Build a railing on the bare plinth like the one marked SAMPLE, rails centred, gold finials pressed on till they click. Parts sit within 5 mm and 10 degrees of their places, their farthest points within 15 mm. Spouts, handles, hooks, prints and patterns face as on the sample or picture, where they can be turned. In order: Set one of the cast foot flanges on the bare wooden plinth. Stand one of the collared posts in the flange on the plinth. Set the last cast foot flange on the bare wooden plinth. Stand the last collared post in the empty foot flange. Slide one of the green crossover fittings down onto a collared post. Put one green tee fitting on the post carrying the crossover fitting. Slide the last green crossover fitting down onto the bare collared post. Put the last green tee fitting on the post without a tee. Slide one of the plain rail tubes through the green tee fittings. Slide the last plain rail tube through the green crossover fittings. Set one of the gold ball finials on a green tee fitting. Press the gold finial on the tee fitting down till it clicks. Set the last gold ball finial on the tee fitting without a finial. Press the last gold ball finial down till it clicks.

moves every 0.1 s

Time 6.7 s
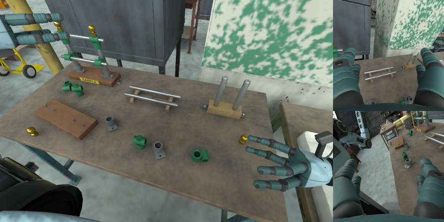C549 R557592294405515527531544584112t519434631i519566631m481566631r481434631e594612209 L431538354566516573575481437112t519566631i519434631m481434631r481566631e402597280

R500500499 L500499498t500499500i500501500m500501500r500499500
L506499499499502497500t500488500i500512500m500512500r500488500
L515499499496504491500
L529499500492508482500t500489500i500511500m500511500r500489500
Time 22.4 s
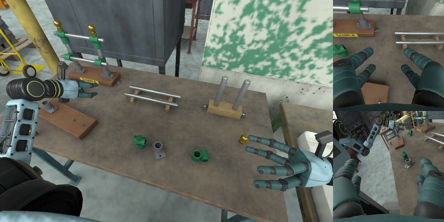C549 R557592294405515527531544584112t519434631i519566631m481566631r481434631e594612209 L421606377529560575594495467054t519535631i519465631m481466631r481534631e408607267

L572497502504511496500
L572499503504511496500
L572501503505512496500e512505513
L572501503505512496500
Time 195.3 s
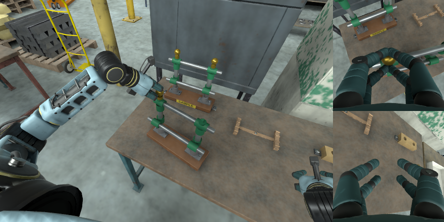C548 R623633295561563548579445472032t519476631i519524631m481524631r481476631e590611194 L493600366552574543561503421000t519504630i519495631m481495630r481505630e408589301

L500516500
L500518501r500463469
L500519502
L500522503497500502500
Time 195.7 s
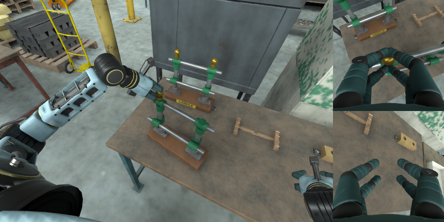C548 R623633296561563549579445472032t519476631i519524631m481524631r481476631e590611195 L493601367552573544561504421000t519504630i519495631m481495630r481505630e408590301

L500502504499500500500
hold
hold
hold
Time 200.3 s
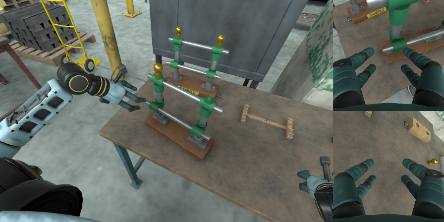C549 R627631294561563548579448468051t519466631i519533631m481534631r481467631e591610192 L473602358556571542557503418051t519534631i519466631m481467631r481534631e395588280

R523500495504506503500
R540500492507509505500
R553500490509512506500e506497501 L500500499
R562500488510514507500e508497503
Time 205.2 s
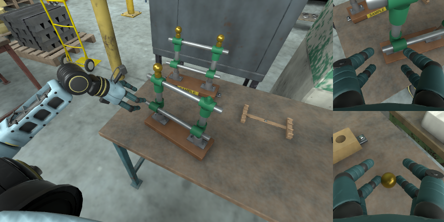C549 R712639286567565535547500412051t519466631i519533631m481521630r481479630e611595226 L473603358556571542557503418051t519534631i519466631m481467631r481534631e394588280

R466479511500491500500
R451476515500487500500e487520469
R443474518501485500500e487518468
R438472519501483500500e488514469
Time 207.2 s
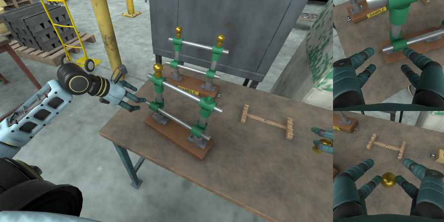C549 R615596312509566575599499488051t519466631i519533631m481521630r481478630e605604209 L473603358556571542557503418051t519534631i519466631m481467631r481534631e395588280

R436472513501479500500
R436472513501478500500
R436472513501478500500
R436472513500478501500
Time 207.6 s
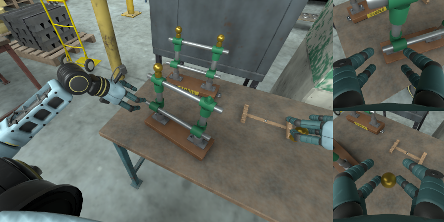C549 R593587317492565575599499512051t519466631i519534631m481521630r481478630e608601218 L473603358556571542557503418051t519534631i519466631m481467631r481534631e395588280

R437471514500478501500
R437471515500477501500
R437471515500477500500
R436472515500477500500
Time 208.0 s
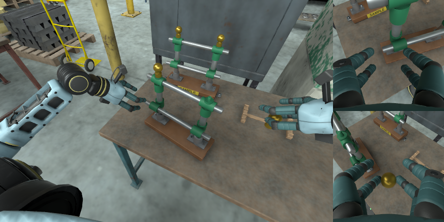C549 R575579321475566571594500533051t519466631i519534631m481521630r481478630e606598234 L473603358556571542557503418051t519534631i519466631m481467631r481534631e395588280

R436472516500477500500
R437472516501477501500
R440473516501478501500
R450477513501482501500
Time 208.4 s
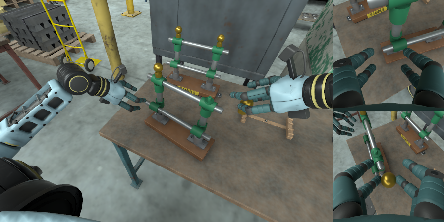C549 R551569327456566561581500558051t519466631i519534631m481521630r481478630e601592251 L473603358556571542557503418051t519534631i519466631m481467631r481534631e395588280

R461482510500486501500
R477489505500491500500
hold
hold
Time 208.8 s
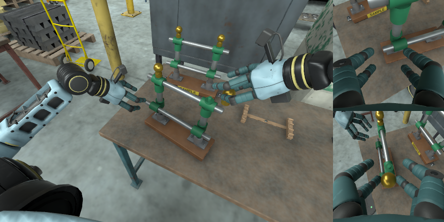C549 R541565329449566555573500568051t519466631i519534631m481521630r481479630e597587259 L473603358556571542557503418051t519534631i519466631m481467631r481534631e395588280

R500499498501500501500
hold
hold
hold
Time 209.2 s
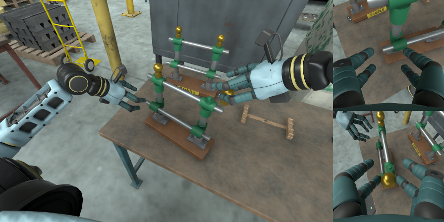C549 R541565330448565555573500568051t519466631i519534631m481521630r481479630e596588259 L473603358556571542557503418051t519534631i519466631m481467631r481534631e395588280

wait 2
R502499498
hold
R502499498
hold
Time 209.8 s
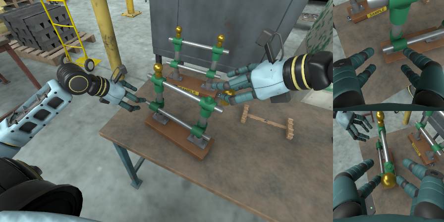C549 R541565329448565555573500568051t519466631i519534631m481521630r481479630e596588258 L473603358556571542557503418051t519534631i519466631m481467631r481534631e395588280

hold
R497501503
R492502509
R485504517
R481505521
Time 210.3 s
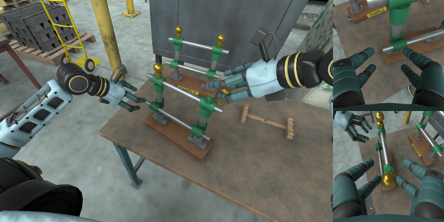C549 R539566332448565555573500568051t519466631i519534631m481521630r481479630e595587260 L473603358556571542557503418051t519534631i519466631m481467631r481534631e395588280

R483505520499500499500
R486504514
R493501507
R497500502
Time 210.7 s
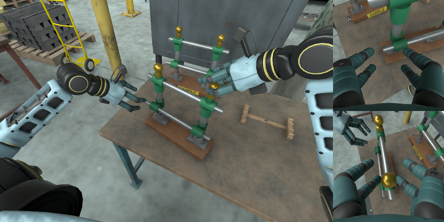C549 R534567338449567554573500569051t519466631i519534631m481521630r481479630e591586264 L473603358556571542557503418051t519534631i519466631m481467631r481534631e395588280

hold
hold
hold
R501500498
R501502498
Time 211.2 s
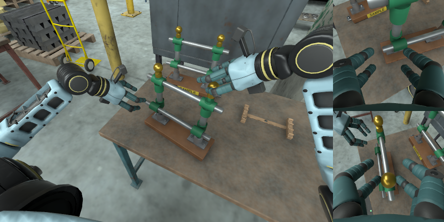C549 R533567339449566554573500568051t519466631i519534631m481521630r481479630e591586264 L473603358556571542557503418051t519534631i519466631m481467631r481534631e395588280

R501504498501500501500
R501505499
R501506499
R501506499
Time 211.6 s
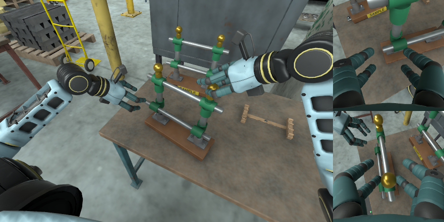C549 R534569339448566555573500569051t519466631i519534631m481521630r481479630e591587263 L473603358556571542557503418051t519534631i519466631m481467631r481534631e395588280

R500506499
R500506498
R500506498
R501506498
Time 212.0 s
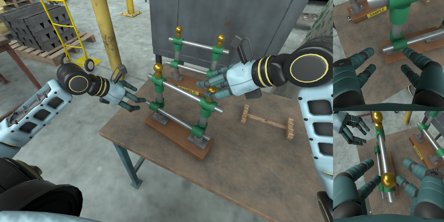C549 R533571339448566555573500568051t519466631i519534631m481521630r481478630e591588262 L473603358556571542557503418051t519534631i519466631m481467631r481534631e395588280

R501506499
R501506499
R501499499
hold
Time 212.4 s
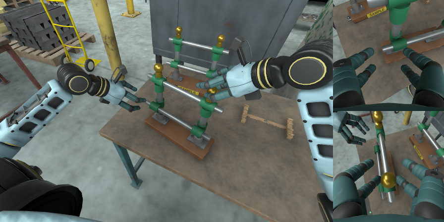C548 R534572339448565555573500568051t519466631i519534631m481521630r481478630e591589262 L473603358556571542557503418051t519534631i519466631m481467631r481534631e395588281

hold
hold
hold
R500500498
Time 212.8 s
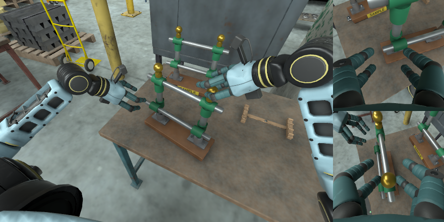C549 R534571339448566555573500568051t519466631i519534631m481521630r481478630e591589262 L473603358556571542557503418051t519534631i519466631m481467631r481534631e395588280

Rt500508500i500492500m500505500r500495500
Rt500516502i500491502m500511500r500488500
Rt500518501i500489501
Rt500518500i500488500m500512500r500488500
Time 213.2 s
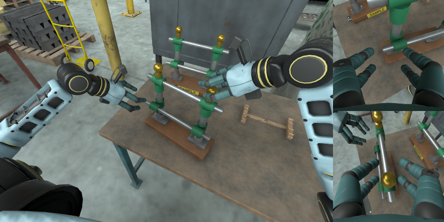C549 R534572339448566555573500568031t519479632i519526632m481528630r481471630e591589262 L473603358556571542557503418051t519534631i519466631m481467631r481534631e395588280

Rt500516497i500487498m500504500r500497500
Rt500511498i500486498m500500501r500502501
Ri500487497m500497501
Ri500489498
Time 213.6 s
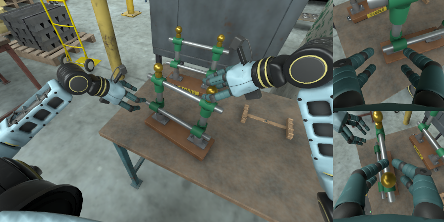C549 R533572339448566555573500568001t519494630i519512631m481532630r481468631e591589262 L473603358556571542557503418051t519534631i519466631m481467631r481534631e395588280

hold
hold
hold
R504500494t500502500i500497501m500496500r500505500
R508500490
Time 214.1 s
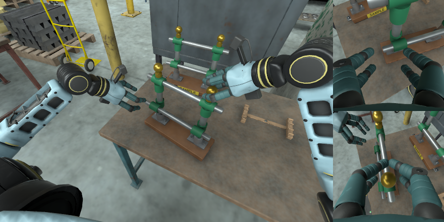C549 R533572339448566555573500569000t519494631i519507630m481530631r481470631e591589262 L473603358556571542557503418051t519534631i519466631m481467631r481534631e395588280

R511500487499500499500t500502500m500496500r500505500
R511500488t500502500m500496500r500505500
R508500491498500499500i500497499m500496500r500505500
R504500495498500499500m500496500r500505500
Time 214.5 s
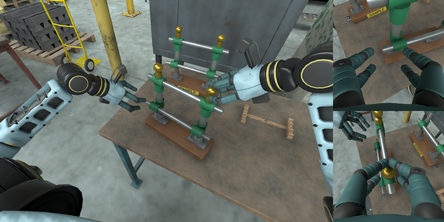C549 R537572335449566554573500568000t519494632i519507632m481526631r481476631e593590260 L473603358556571542557503418051t519534631i519466631m481467631r481534631e395588280

R501501498498500498500m500496500r500505500
R500501499m500496500r500505500
R500501499499500498500m500496500r500505500
R500500498499500499500m500496500r500505500
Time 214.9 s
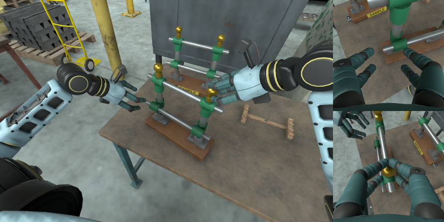C549 R537572335450569553573500568000t519494632i519507632m481521631r481482631e594589260 L473603358556571542557503418051t519534631i519466631m481467631r481534631e395588280

R500500498498500499500m500496500r500505500
R500500499498500499500m500496500r500505500
Rm500501500r500505500
Rr500505500
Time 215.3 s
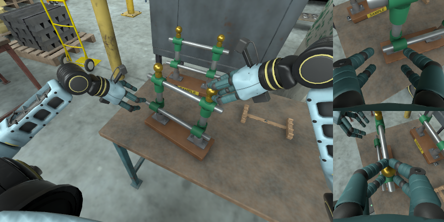C549 R537573335451570552573501568000t519494632i519507632m481517631r481487631e593588261 L473603358556571542557503418051t519534631i519466631m481467631r481534631e395588280

Rr500505500
Rr500505500
Rr500505500
Rr500505500
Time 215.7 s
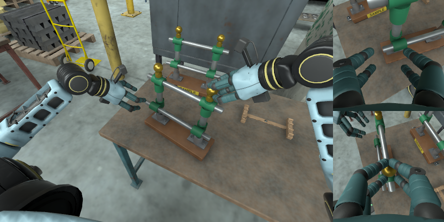C549 R537573335451571551573501568000t519494632i519507632m481520631r481492631e593588261 L473603358556571542557503418051t519534631i519466631m481467631r481534631e395588280

Rt500513493i500480489m500482494r500517491
R501501498500500499500t500524485i500465475m500466482r500531478
R501502498t500530478i500457463m500459472r500537467
R501504498t500528480m500468477r500533470
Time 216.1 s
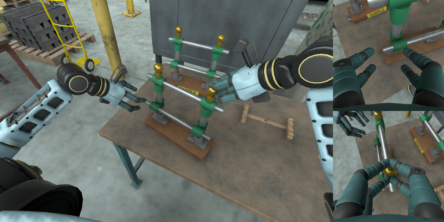C549 R537573335452571551573500568000t519497630i519507632m481509628r481498629e593588261 L473603358556571542557503418051t519534631i519466631m481467631r481534631e395588280

R501506498500500499500
R501508498
R501510499
R501512500
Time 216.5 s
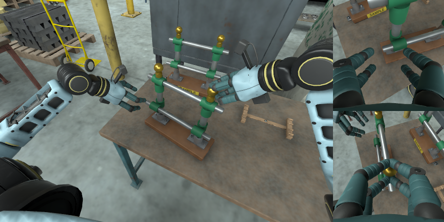C548 R537573335452570552573499568000t519498630i519507632m481509628r481498629e594588261 L474603358556571542557503418051t519534631i519466631m481467631r481534631e395588281

R501515501
R500517501
R500518502
R502501501500500500500
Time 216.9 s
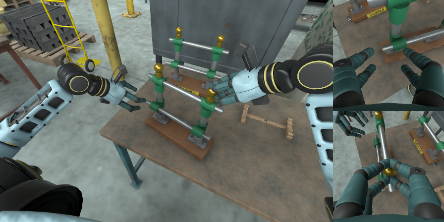C548 R537574335451569554573498568000t519497630i519506631m481508627r481498628e594589261 L474603359556571542557503418051t519534631i519466631m481467631r481534631e396588282

R502500502498500499500
hold
hold
hold
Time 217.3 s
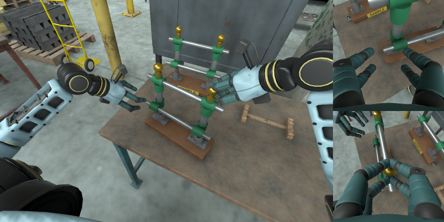C549 R538573335452570553573499568000t519498630i519507632m481508627r481498628e594588260 L473603358556571542557503418051t519534631i519466631m481467631r481534631e395588280

hold
hold
hold
R505494494498500499500t500526481i500458464m500470478r500533471
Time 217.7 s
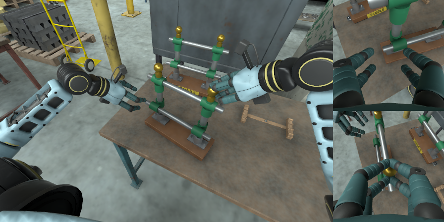C549 R537573335452570553573499568000t519498630i519506632m481508627r481498629e594588260 L473603358556571542557503418051t519534631i519466631m481467631r481534631e395588280

R510485487t500514491i500470479m500481489r500521485
R519472478t500483502i500505498m500510502r500488501
R525463472t500462502i500537500m500536504r500459503
R525463472t500458501i500542500m500540504r500453502e519480497
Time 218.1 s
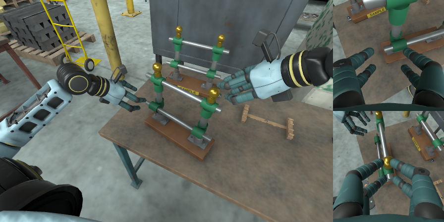C549 R543565328452571552573499568028t519475632i519519632m481523631r481480631e597585260 L473603358556571542557503418051t519534631i519466631m481467631r481534631e395588280

R520471477t500468500r500462501e521479495
R512482487e517484495
Rr500493499
hold
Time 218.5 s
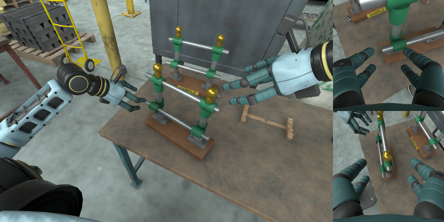C549 R547559324453571551573499568078t519453631i519547631m481547631r481453631e602580259 L473603358556571542557503418051t519534631i519466631m481467631r481534631e395588280

R500499498
hold
hold
hold
hold
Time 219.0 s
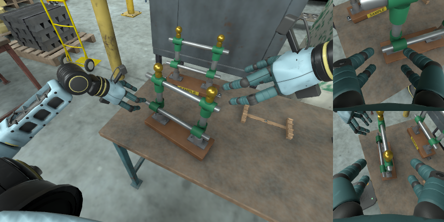C549 R547559324453571551573499568079t519453631i519548631m481548631r481452631e602580259 L473603358556571542557503418051t519534631i519466631m481467631r481534631e395588280

hold
L501496506501505497500
L501491513502510494500
L501487519503515490500
L501485521503517488500
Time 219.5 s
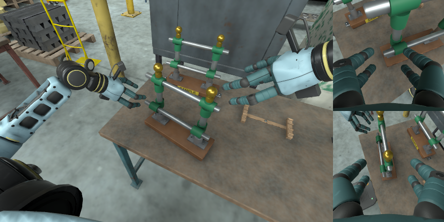C549 R547559324453571551573499568079t519453631i519548631m481548631r481452631e602580259 L474601362563568538550502413051t519534631i519466631m481467631r481534631e396588282

L502485521504518487500
L504484520504519488500
L506485517504518488500
L507486514504516489500
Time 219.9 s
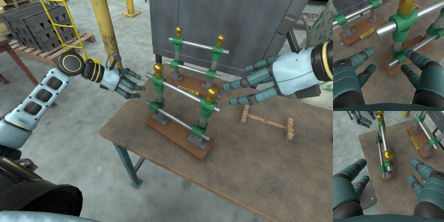C549 R547559324453571551573499568079t519453631i519548631m481548631r481452631e602580259 L475596368577558526532499405051t519534631i519466631m481467631r481534631e400589289

L506490509503511492500
hold
hold
hold
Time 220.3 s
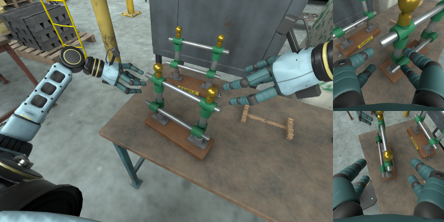C549 R547559324453572551573499568079t519453631i519548631m481548631r481452631e602580258 L477593371585550518520500402051t519534631i519466631m481467631r481534631e403589293

hold
hold
L502499498
L503499496
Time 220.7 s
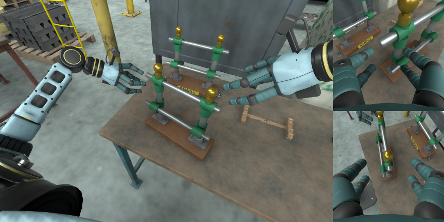C549 R547559324453571551573499568079t519453631i519548631m481548631r481452631e602580259 L477593371585550518521500402051t519534631i519466631m481467631r481534631e403589293

L505498494
L506498494
L506499494
L505499495
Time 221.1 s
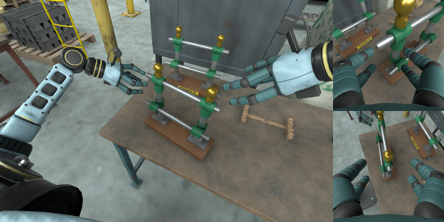C549 R547559324453571551573499568079t519453631i519548631m481548631r481452631e602580259 L478593369585550518521500402051t519534631i519466631m481467631r481534631e403590293

L505500495
L505499495
L505499495
L505499495
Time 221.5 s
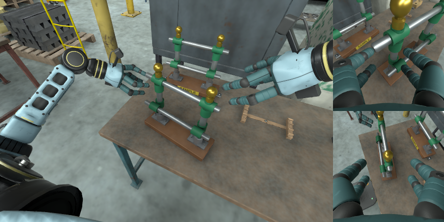C549 R547559324453571551573499568079t519453631i519548631m481548631r481452631e602580259 L480593368585550518521500402051t519534631i519466631m481467631r481534631e403590292

L505499495
L505499495
L505499495
L505499495
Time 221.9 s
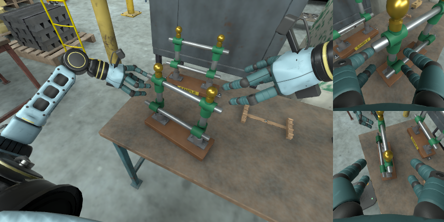C549 R547559324453571551573499568079t519453631i519548631m481548631r481452631e602580259 L481593367585550518521500402051t519534631i519466631m481467631r481534631e403590292

hold
hold
hold
hold
L493499503t500511500i500489500m500489500r500511501
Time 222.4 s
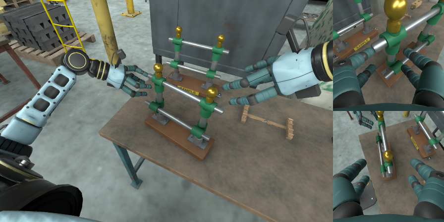C549 R547559324453571551573499568079t519453631i519548631m481548631r481452631e602580259 L482593367585550518521500402052t519534631i519466631m481466631r481534631e403590292

L487499507t500514500i500486500m500485500r500514501
L481496508i500487500r500513500
L478492504m500492500
L470484498
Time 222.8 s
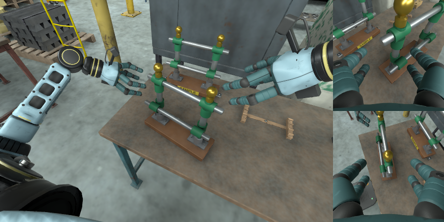C549 R547559324452571551573499568079t519453631i519548631m481548631r481452631e602580259 L477592369585550518521500402078t519547631i519453631m481453631r481546631e402589292

L464478492
L464478490
L471481491
L482488494
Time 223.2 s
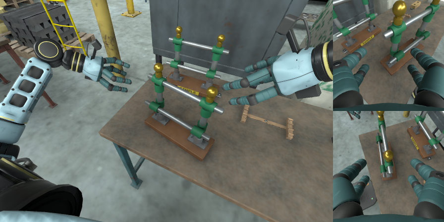C549 R547559324452571551573499568079t519453631i519548631m481548631r481452631e602580259 L464585367585550518521500402079t519548631i519452631m481452631r481548631e399588289

hold
hold
hold
hold
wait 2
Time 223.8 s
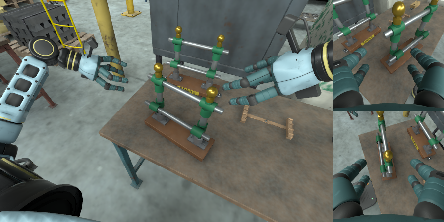C549 R547559324453571551573499568079t519453631i519548631m481548631r481452631e602580259 L463584367585550518521500402079t519548631i519452631m481452631r481548631e398587289

L501499498
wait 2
L503508496
L506518494
L510534491
